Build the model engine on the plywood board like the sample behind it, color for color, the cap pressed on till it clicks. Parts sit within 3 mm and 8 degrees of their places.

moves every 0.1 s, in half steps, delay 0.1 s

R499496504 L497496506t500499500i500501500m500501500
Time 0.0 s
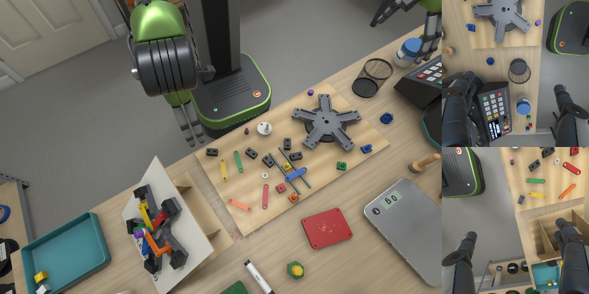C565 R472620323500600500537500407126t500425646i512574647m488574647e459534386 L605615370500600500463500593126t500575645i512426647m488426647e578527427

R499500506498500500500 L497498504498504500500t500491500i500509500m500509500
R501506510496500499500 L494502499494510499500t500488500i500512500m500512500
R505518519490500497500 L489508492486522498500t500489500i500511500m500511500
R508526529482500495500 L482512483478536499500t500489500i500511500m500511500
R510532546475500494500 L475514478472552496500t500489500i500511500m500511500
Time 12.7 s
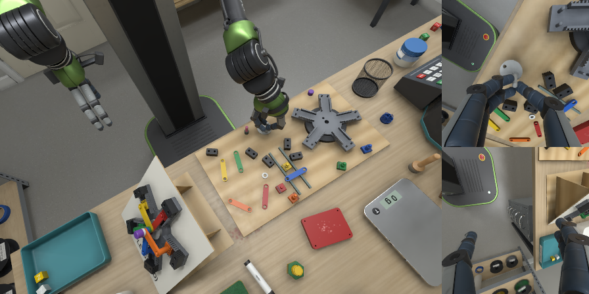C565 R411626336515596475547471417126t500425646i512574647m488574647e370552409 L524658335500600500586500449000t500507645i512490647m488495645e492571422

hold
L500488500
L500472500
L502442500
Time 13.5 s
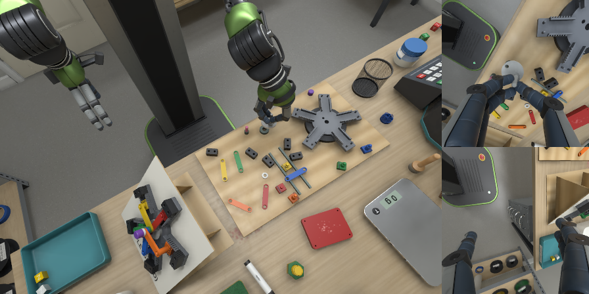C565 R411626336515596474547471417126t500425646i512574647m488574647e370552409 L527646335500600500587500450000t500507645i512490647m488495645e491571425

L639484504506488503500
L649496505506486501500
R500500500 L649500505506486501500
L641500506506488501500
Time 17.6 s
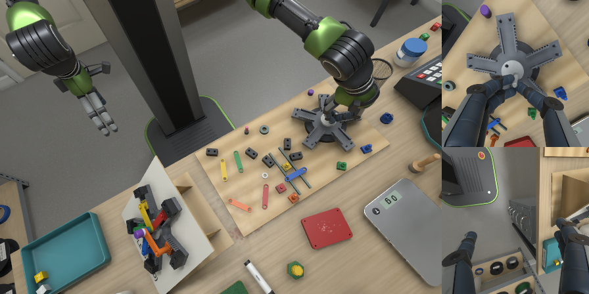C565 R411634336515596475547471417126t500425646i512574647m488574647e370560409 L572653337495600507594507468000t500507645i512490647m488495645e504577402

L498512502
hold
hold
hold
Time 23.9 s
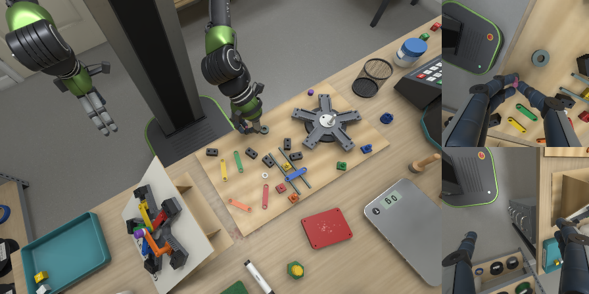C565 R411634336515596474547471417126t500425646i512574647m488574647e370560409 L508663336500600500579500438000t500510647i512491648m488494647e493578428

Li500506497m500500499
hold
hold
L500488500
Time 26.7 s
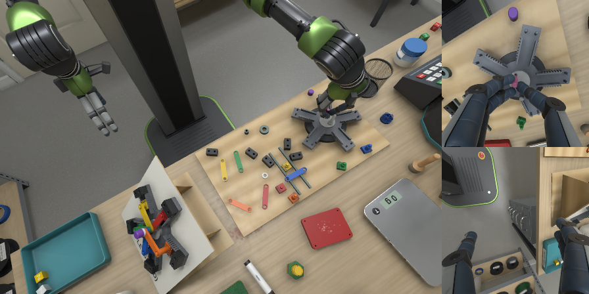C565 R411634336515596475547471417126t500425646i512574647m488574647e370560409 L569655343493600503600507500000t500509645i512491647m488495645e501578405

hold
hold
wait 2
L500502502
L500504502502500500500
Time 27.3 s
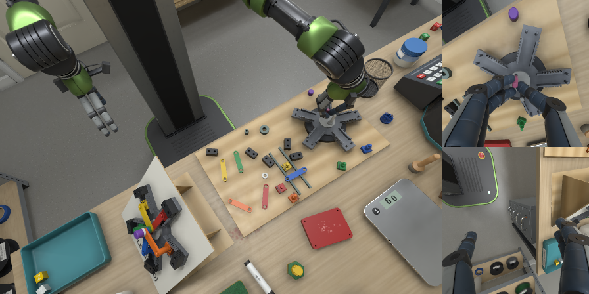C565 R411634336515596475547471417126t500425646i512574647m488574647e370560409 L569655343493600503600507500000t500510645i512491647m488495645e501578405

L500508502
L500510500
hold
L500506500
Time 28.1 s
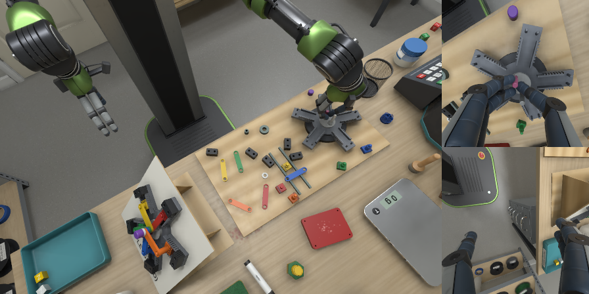C565 R411634336515596475547471417126t500425646i512574647m488574647e370560409 L569657343493600504600507500000t500510645i512491647m488495645e502578404

L500510502
L500512500
L500508500
hold
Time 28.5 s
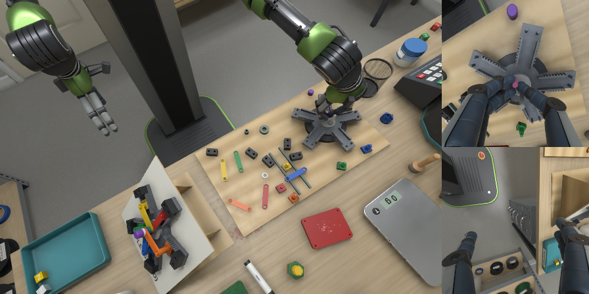C565 R411634336515596475547471417126t500425646i512574647m488574647e370560409 L569659343493600504600507500000t500510645i512491647m488495645e502578404

L498502502
hold
hold
hold
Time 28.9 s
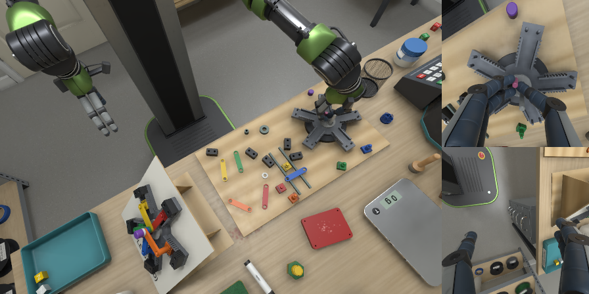C565 R411634336515596475547471417126t500425646i512574647m488574647e370560409 L569660343493600504600507500000t500510645i512491647m488495645e502578404

Lt500498500i500505498
L500498500t500499500i500502499
Lt500501500i500499500m500499500
Lt500502500i500498500m500497500
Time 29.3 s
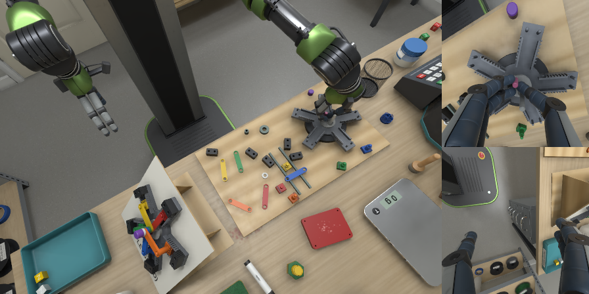C565 R411634336515596475547471417126t500425646i512574647m488574647e370560409 L569660343493600504600507500000t500510646i512491647m488495645e502578404

Lt500504500i500497500m500496500
Li500497500m500496500
Li500496500
Li500498500m500497501
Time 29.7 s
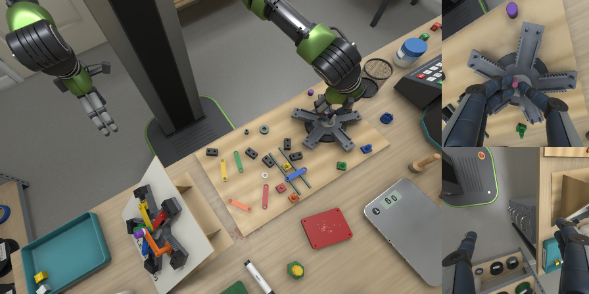C565 R411634336515596475547471417126t500425646i512574647m488574647e370560409 L569660343493600504600507500007t500514646i512488647m488491645e502578404

Li500499499m500497501
Lm500497501
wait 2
L500486502
L500468502t500504500i500496500m500495500
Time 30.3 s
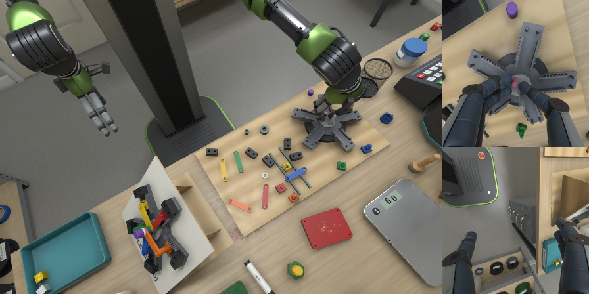C565 R411634336515596475547471417126t500425646i512574647m488574647e370560409 L569660343493600504600507500011t500514646i512486646m488488646e502578404

L498438502t500505500i500495500m500494500
L495416493500502500500
L481416467498512502500
L465434432498522500500
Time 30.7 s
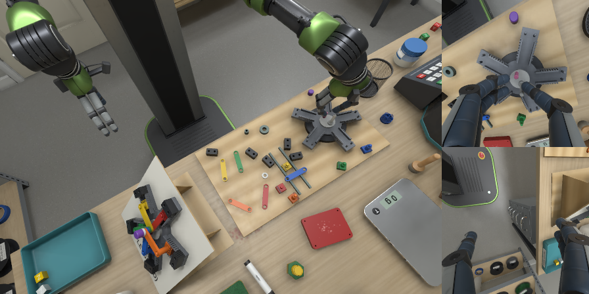C565 R411634336515596475547471417126t500425646i512574647m488574647e370560409 L569650342493600504600507500020t500519646i512482646m488482646e501578406

L448466398498534500500
L439492378498540500500
L432510367498544502500
L431516363496544501500
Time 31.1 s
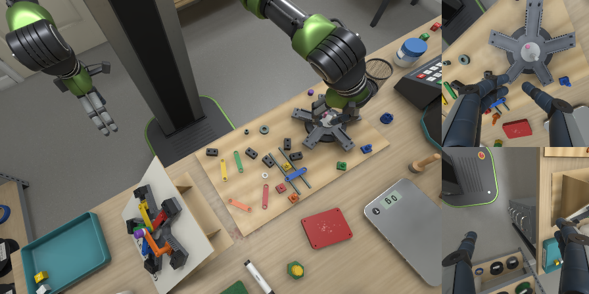C565 R411634336515596474547471417126t500425646i512574647m488574647e370560409 L561644326494600504598506481021t500519646i512481646m488482646e502577402

L431518363496544499500
L429518364496544499500
L429518364496544499500
L430518367496544501500
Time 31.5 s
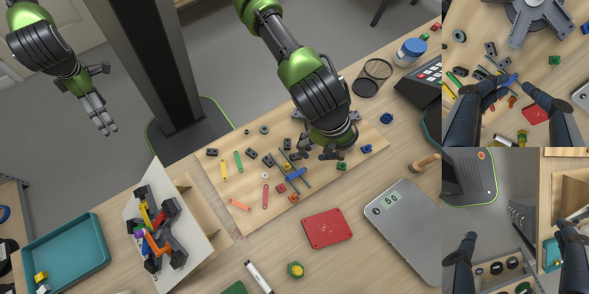C565 R411634336515596475547471417126t500425646i512574647m488574647e370560409 L550648303495600504590506457021t500519646i512481646m488482646e504575389

L438526382496540501500
L449534402496532501500
L467540437498522500500
L483536467
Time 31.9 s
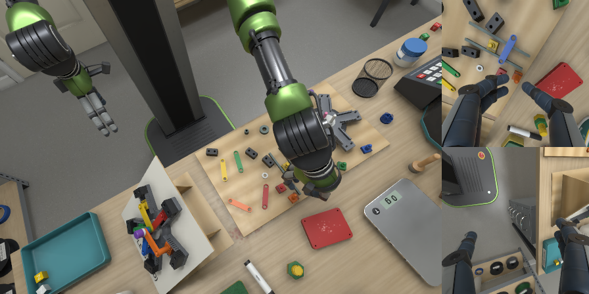C565 R411634335515596475547471417126t500425646i512574647m488574647e370560409 L540653284496600504579506438021t500519646i512481646m488482646e506568373

L494526489
hold
hold
L500498502
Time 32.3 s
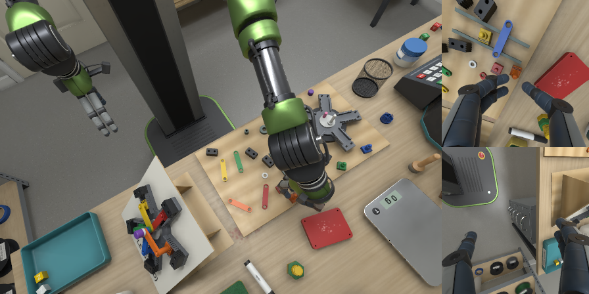C565 R411634336515596475547471417126t500425646i512574647m488574647e370560409 L538657281496600504577506436021t500519646i512481646m488482646e507564366

L500498502
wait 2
L499506504498502500500
L497516506
L497528506
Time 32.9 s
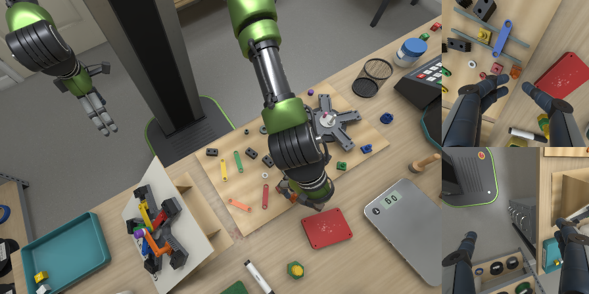C565 R411634336515596475547471417126t500425646i512574647m488574647e370560409 L538657281496600504576505436021t500519646i512481646m488482646e506565366

L497536504
L497534504
L497526504
hold
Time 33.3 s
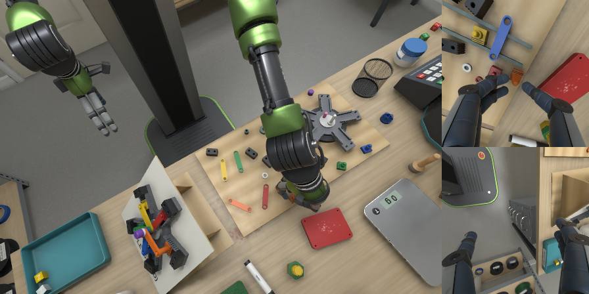C565 R411634336515596475547471417126t500425646i512574647m488574647e370560409 L538663282496600503576505435021t500519646i512481646m488482646e507563364

L500504502
hold
Lt500495500i500504500m500503500
Li500505500m500504500
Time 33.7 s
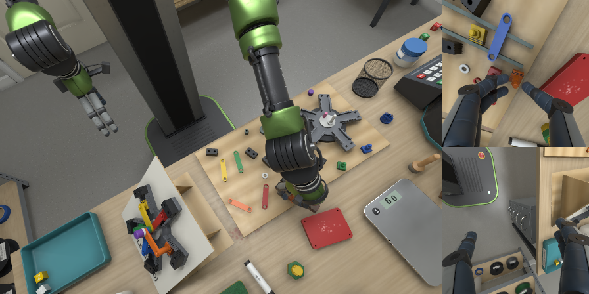C565 R411634336515596475547471417126t500425646i512574647m488574647e370560409 L538664282496600503576505435021t500519646i512481646m488482646e508562362

Lt500495500
Lt500495500i500505500m500504500
Lt500495500i500505500m500504500
Lt500495500i500505500m500504500
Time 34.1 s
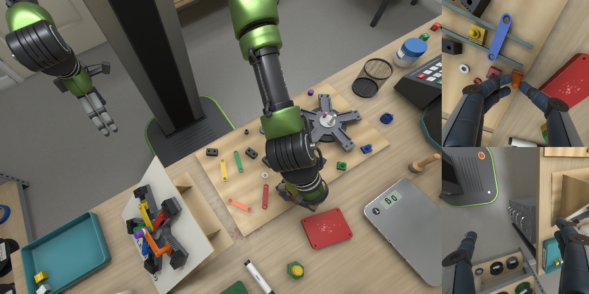C565 R411634336515596475547471417126t500425646i512574647m488574647e370560409 L538664282496600503576505435010t500513646i512487647m488486646e508562362

Lt500499500i500500499m500504501
Li500500499m500504500
Lm500505500
Lm500506500
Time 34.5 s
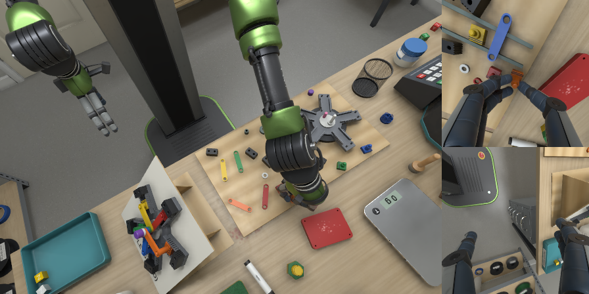C565 R411634336515596475547471417126t500425646i512574647m488574647e370560409 L538664282496600503576505435007t500512646i512486647m488490647e508562362

hold
Lt500495498i500503499m500501499
Lt500492497i500505498m500502498
hold
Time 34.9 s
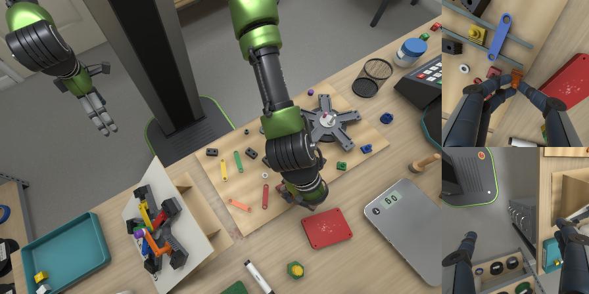C565 R411634336515596475547471417126t500425646i512574647m488574647e370560409 L538664282496600503576505435003t500511646i512486647m488495646e508562362

Li500507498m500502499
hold
hold
hold
L500486502i500508497
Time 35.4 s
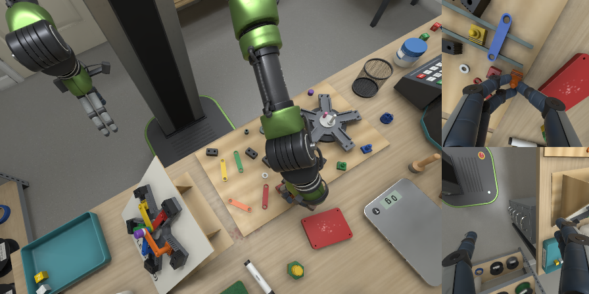C565 R411634336515596475547471417126t500425646i512574647m488574647e370560409 L538664282496600503576505435000t500509645i512486647m488497645e508562362

L500472502
L501444506500490500500
L504424513500478498500
L508428525499456496500
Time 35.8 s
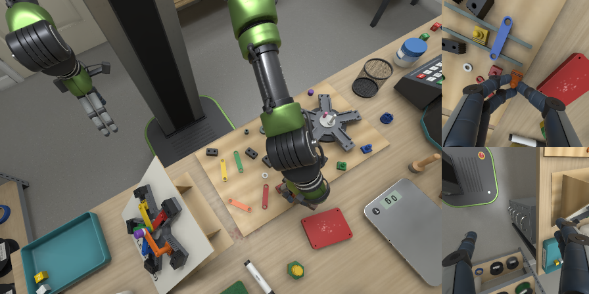C565 R411634335515596475547471417126t500425646i512574647m488574647e370560409 L538661282496600503577505436000t500509645i512486647m488497645e507564366

L513448536499436494500
L516470543497420493500
L518480543497414493500
L518486545495412493500
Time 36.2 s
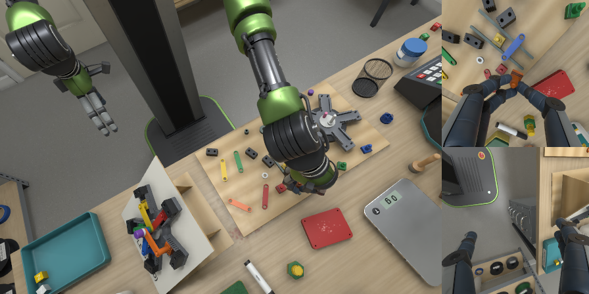C565 R411634336515596475547471417126t500425646i512574647m488574647e370560409 L540651287498600501593502462000t500509645i512486647m488497645e504568372

L518488545495414493500
L517488547495414495500
L518488545495414495500
L517488547494412497500
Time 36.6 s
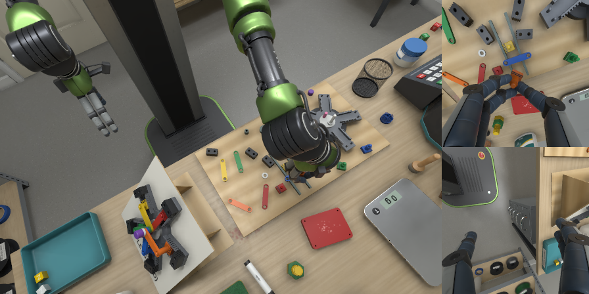C565 R411634335515596475547471417126t500425646i512574647m488574647e370560409 L543649294502600497599499511000t500509645i512486647m488497645e504569373

L520488545492412497500
L520488545492412499500t500496499i500509497
L520488545492414499500
L518486545490414499500
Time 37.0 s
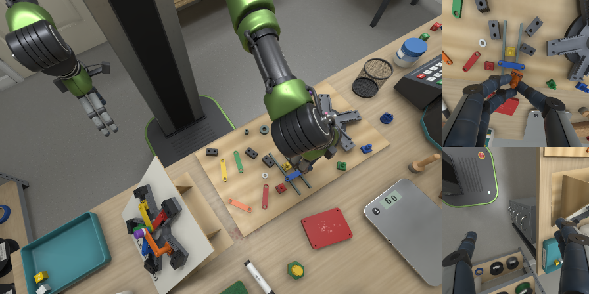C565 R411634336515596475547471417126t500425646i512574647m488574647e370560409 L546647301505600494581499558000t500509645i512486647m488497645e506569374

L517486547490414501500
L517488547486414500500
L517488547480414499500
L517490547476414499500
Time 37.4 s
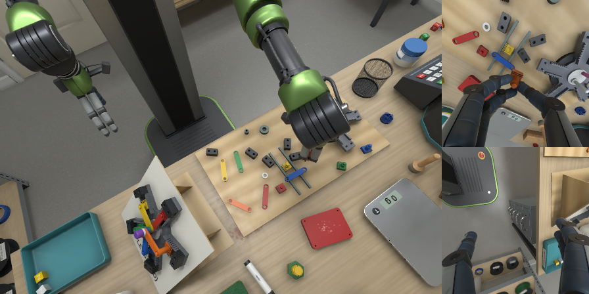C565 R411634336515596475547471417126t500425646i512574647m488574647e370560409 L549645308509599491544504590001t500509646i512487647m488497645e508569376

L517488547474414500500
L517488549473416502500
L517488547471416504500
L517488547471416506500
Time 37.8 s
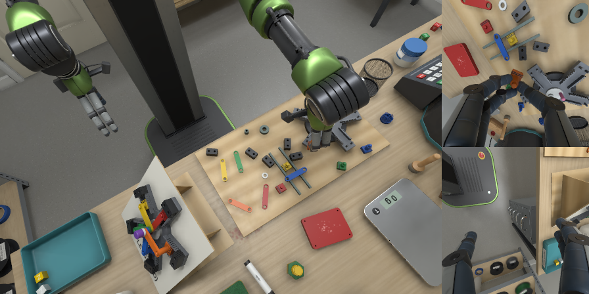C565 R411634336515596475547471417126t500425646i512574647m488574647e370560409 L552643315516597483497518598001t500509646i512487647m488497645e508573385

L516488547473416508500
L516488547476418511500
L518488545478418513500
L518488545481418518500
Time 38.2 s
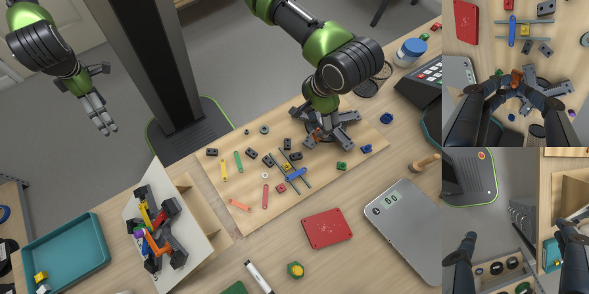C565 R411634336515596475547471417126t500425646i512574647m488574647e370560409 L555641323522595477451531582001t500509646i512487647m488497645e506576394

L518492543483418520500
L516510541487426518500
L514532532491438517500
L509558522498460514500
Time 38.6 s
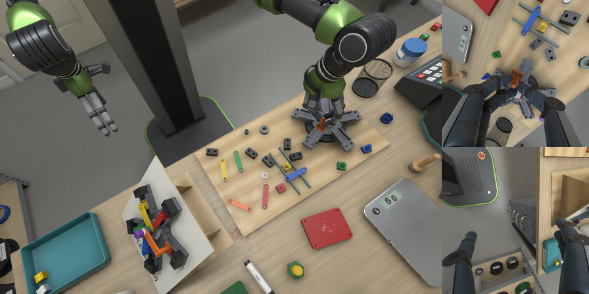C565 R411634336515596475547471417126t500425646i512574647m488574647e370560409 L559640330523595478418531547001t500509646i512487647m488497645e505577400

L504572513503480510500
L501568504
L500554502502498502500
L500532500
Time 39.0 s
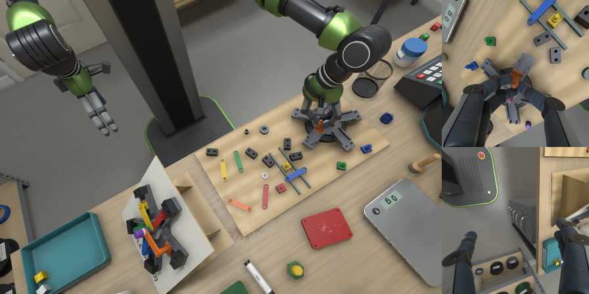C565 R411634336515596475547471417126t500425646i512574647m488574647e370560409 L560651332520596482409525532001t500509646i512487647m488497645e507576399

hold
hold
hold
hold
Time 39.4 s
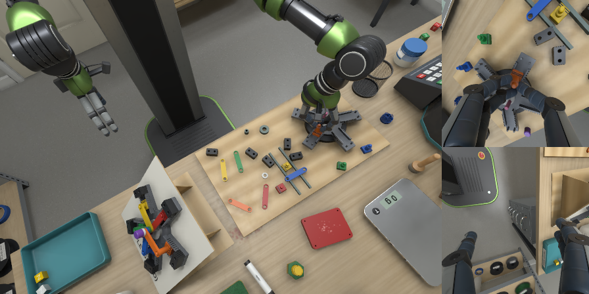C565 R411634336515596475547471417126t500425646i512574647m488574647e370560409 L560655332520596482409525532001t500509646i512487647m488497645e508576399

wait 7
L498500502502502498500
L500502502505504497500
L500504502505506497500
L500504500505506495500
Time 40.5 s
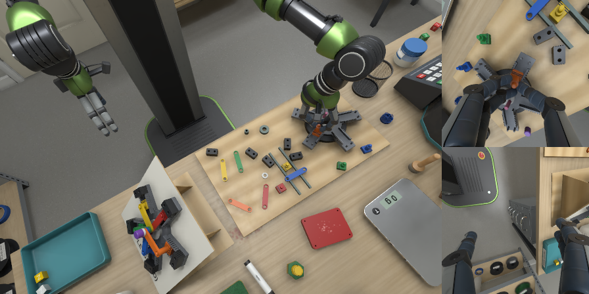C565 R411634336515596475547471417126t500425646i512574647m488574647e370560409 L560655332521596483409525533001t500509646i512487647m488497645e508576398

L500504500
L500506500
L500506502
L497504504500502500500
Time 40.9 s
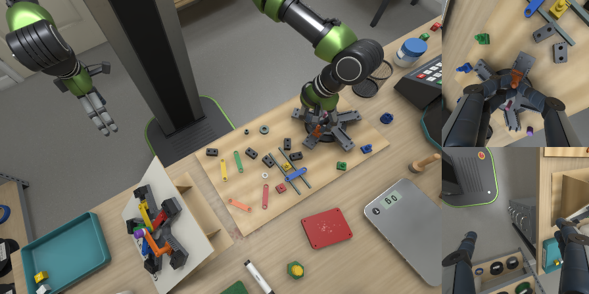C565 R411634336515596475547471417126t500425646i512574647m488574647e370560409 L560656332522596484410527536001t500509646i512487647m488497645e508576398

L495500503
L495498503502500502500
L500498500509500509500
L505500497516500516500
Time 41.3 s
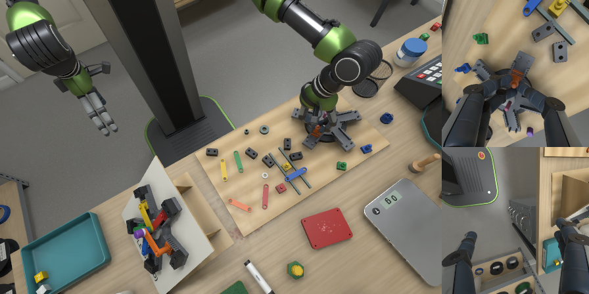C565 R411634336515596475547471417126t500425646i512574647m488574647e370560409 L560657333522596484411526536001t500509646i512487647m488497645e508576398

L509500493521500523500
L509500493523500525500
L507502495518500519500
L503504496
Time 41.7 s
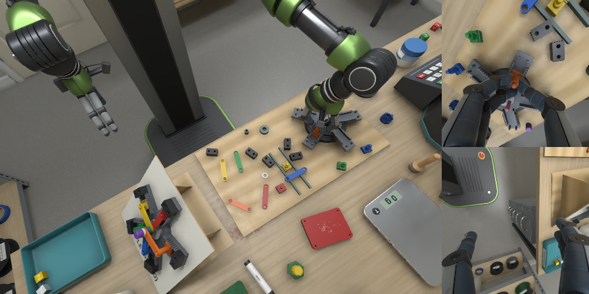C565 R411634336515596475547471417126t500425646i512574647m488574647e370560409 L560657332511599494408513538001t500509646i512487647m488497645e516573390

L500506500
L500506502
L500504502
hold
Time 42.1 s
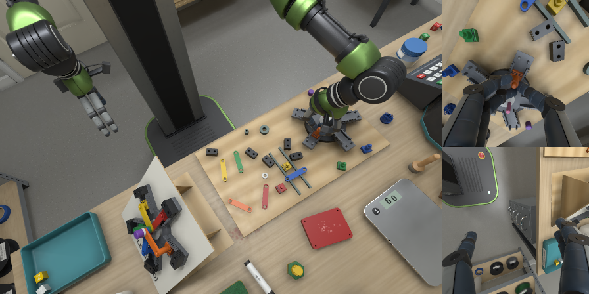C565 R412634336515596475547471417126t500425646i512574647m488574647e370560409 L561658332507600498408507539001t500509646i512487647m488497645e519570386

hold
hold
hold
hold
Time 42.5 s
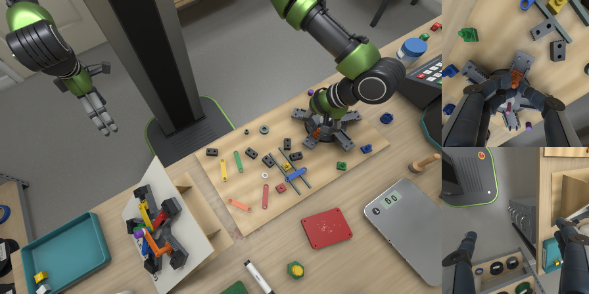C565 R412634336515596475547471417126t500425646i512574647m488574647e370560409 L561659332507600498408507539001t500509646i512487647m488497645e520570385

hold
hold
L498498502
hold
hold
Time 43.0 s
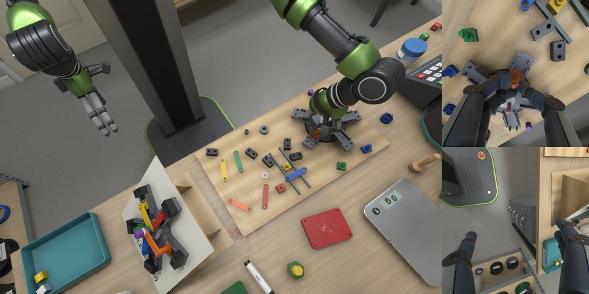C565 R412634336515596475547471417126t500425646i512574647m488574647e370560409 L561659332507600498408507539001t500509646i512487647m488497645e520570385

L498498502t500497499i500506498
Lt500499500i500502499
Lt500501500i500499500m500499500
Lt500502500i500498500m500497500
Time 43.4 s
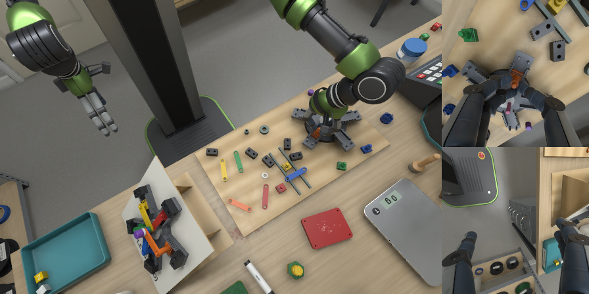C565 R412634336515596475547471417126t500425646i512574647m488574647e370560409 L561659332507600498408507539001t500510646i512487647m488497645e519570386

Lt500503500i500497500m500496500
Lt500505500i500496500m500495501
Lt500506500i500495500m500491501
Li500498500
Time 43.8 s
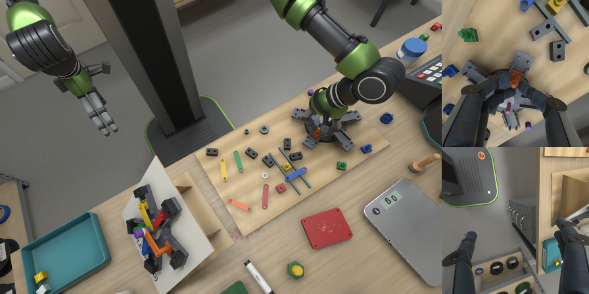C565 R412634336515596475547471417126t500425646i512574647m488574647e370560409 L561659332507600498408507539008t500513646i512483647m488493645e519570386

Li500502500m500493501
hold
hold
hold
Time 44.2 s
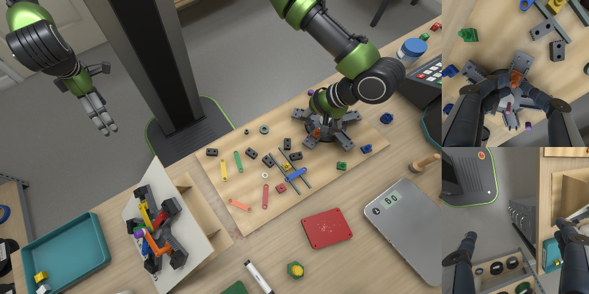C565 R412634336515596475547471417126t500425646i512574647m488574647e370560409 L561659332507600498408507539016t500518646i512483647m488485646e519570386

L498486502493500495500
L498468502487500490500t500503500i500497500m500495501
L495438503480502485500t500508500i500492500m500491501
L494414501477508480500m500492500
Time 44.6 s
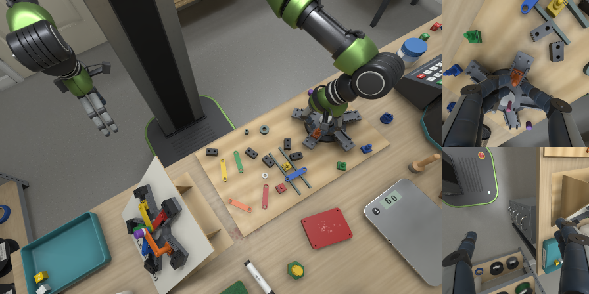C565 R412634335515596475547471417126t500425646i512574647m488574647e370560409 L561656331510599494408512538019t500519646i512483647m488483647e517572388

L487418494481530477500
L480440483487556476500
L477470475499574478500
L476492468507584479500
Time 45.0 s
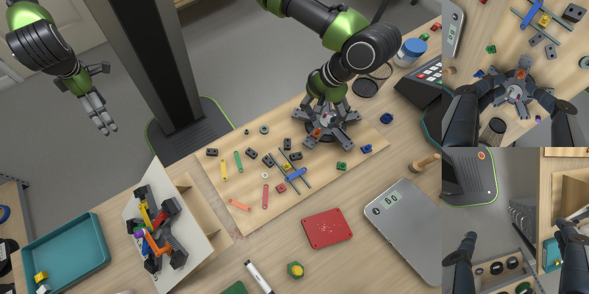C565 R411634336515596474547471417126t500425646i512574647m488574647e370560409 L559644330520596481420527553032t500525646i512476647m488477646e508576397

L477504466514586484500
L475510466520586489500
L475510466523586491500
L474510468525588492500
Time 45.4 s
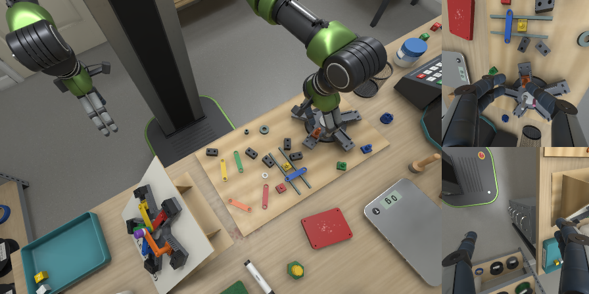C565 R411634336515596475547471417126t500425646i512574647m488574647e370560409 L555644324518596479457527586032t500525646i512476647m488476646e507575394

L477508466525588494500
L474508468525588496500
L475508466523588495500
L475510466521588497500
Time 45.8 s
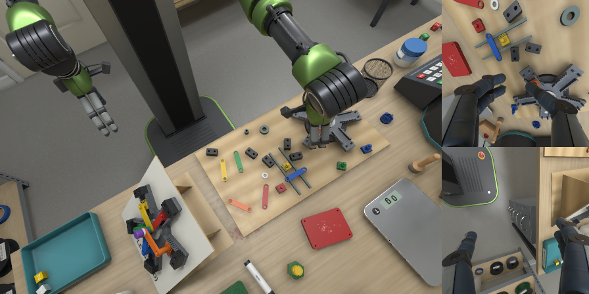C565 R411634336515596475547471417126t500425646i512574647m488574647e370560409 L551646319512598485505514599032t500525646i512476647m488476646e507574387

L477510466519588497500
L476510468518588499500
L476510468518590501500
L476508468516590500500
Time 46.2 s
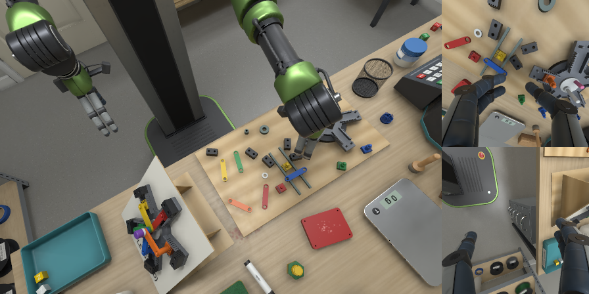C565 R411634336515596475547471417126t500425646i512574647m488574647e370560409 L547648313507599491553503585032t500525646i512476647m488476646e506572382

L474508468516590502500
L474510468514590502500
L474510468512590504500
L476510468510588503500
